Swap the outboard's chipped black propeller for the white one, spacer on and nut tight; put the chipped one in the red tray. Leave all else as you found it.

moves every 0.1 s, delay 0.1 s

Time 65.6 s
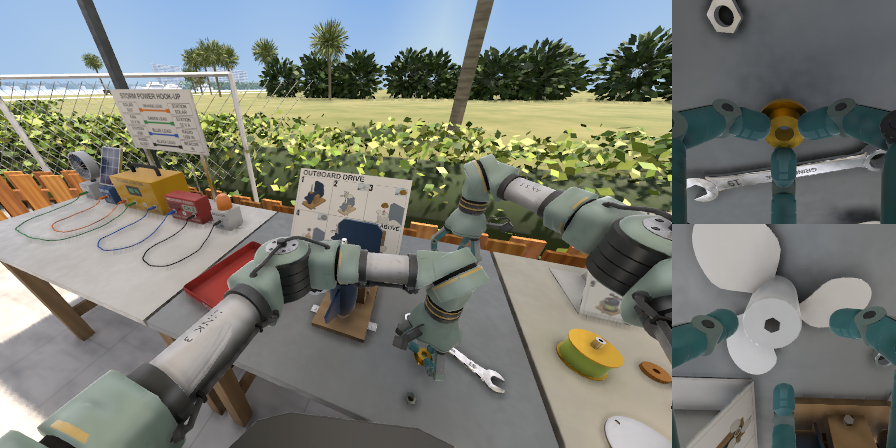C531 R582602374500600500426500432070t500457645i537522645m462522645e599545305 L547624317500600500416500554021t500519632i516491632m484491632e477566323

L498518499t500496498i494503496m505503497
L499510500t500499499i498501499m502501499
Lt500501500i501500500m499500500
Lt500502500i502499500m498499500
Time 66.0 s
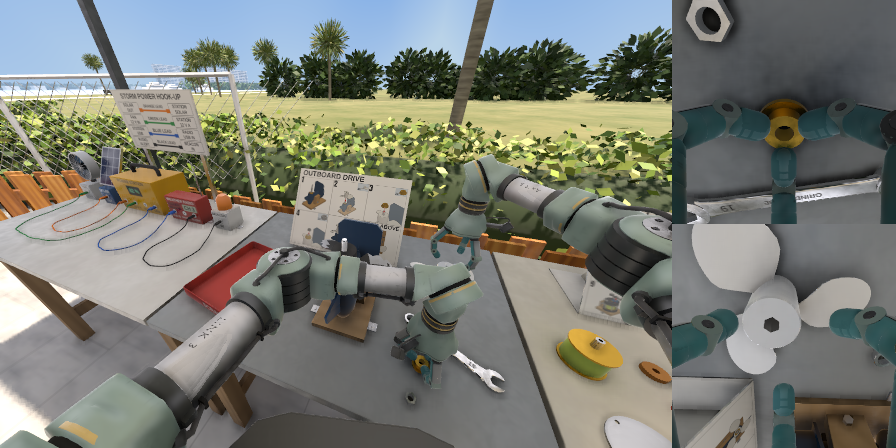C531 R582601374500600500426500432070t500457645i537522645m462522645e599546305 L547630318500600500416500554021t500519632i516490632m484491632e476571323

Lt500504500i504498500m497498500
Lt500506500i505497500m495497500
Lt500508501i507496501m493496501
Lm494496501
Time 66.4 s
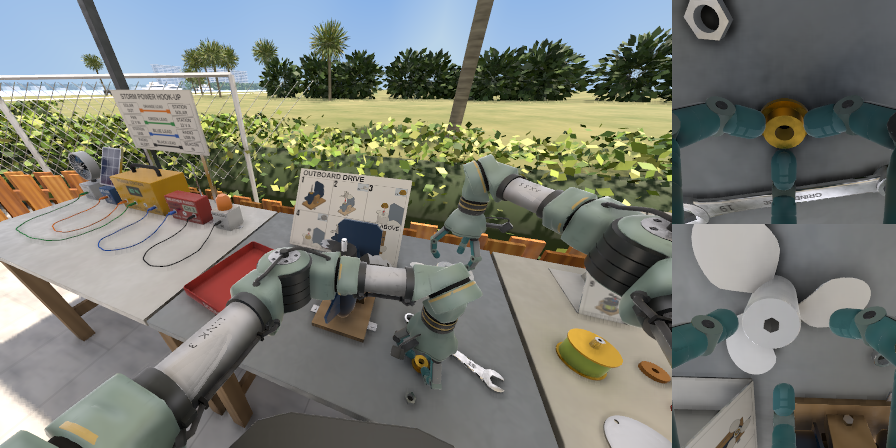C531 R582602374500600500426500432070t500457645i537522645m462522645e598546305 L547630318500600501416500554030t500524632i520488632m481489632e476571323

hold
hold
Lm499500500
Lm499500500
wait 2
L498485499
